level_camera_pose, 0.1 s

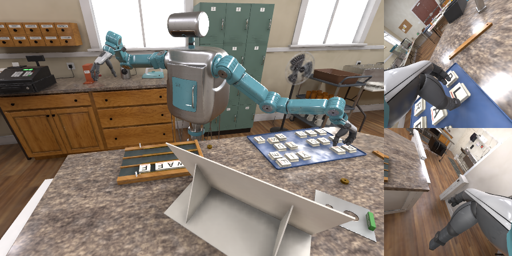R -503 228 1044, 0 100 0, -63 0 -77, 96, tips 15 -12 123, 21 106 124, 4 106 125. L 738 489 732, 2 100 0, -99 2 -17, 52, tips 15 -13 125, 21 -80 126, 4 -80 125. Base. Camera 542, 0 48 88, 100 1 0
R374557511500600500437500423096t500500500i500500500m500500500 L685622433502600500401502483052t500500500i500500500m500500500 B500500500

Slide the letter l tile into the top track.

L685623433502600500401502483051
